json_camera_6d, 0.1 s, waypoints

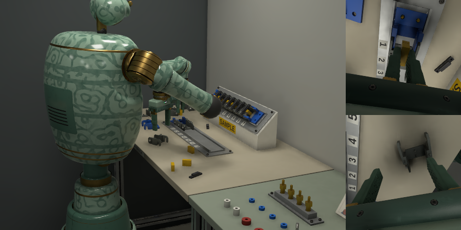R -49 44 2193, 1 96 30, -61 24 -76, 76. L 34 -22 2384, -2 96 29, 94 -8 34, 11. Base. Camera 727, 0 -96 -28
{"right": {"position": [-0.049, 0.044, 2.193], "rotation": [0.793, 0.173, -0.585, -0.610, 0.240, -0.756], "gripper": 0.076}, "left": {"position": [0.034, -0.022, 2.384], "rotation": [-0.349, -0.273, 0.896, 0.937, -0.083, 0.340], "gripper": 0.011}, "base": [0.000, 0.000, 0.000]}

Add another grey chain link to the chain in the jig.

{"right": {"position": [-0.066, 0.056, 2.176], "rotation": [0.833, 0.153, -0.531, -0.553, 0.244, -0.797], "gripper": 0.076}, "left": {"position": [0.045, -0.014, 2.365], "rotation": [-0.371, -0.267, 0.889, 0.929, -0.097, 0.358], "gripper": 0.000}, "base": [0.000, 0.000, 0.000]}
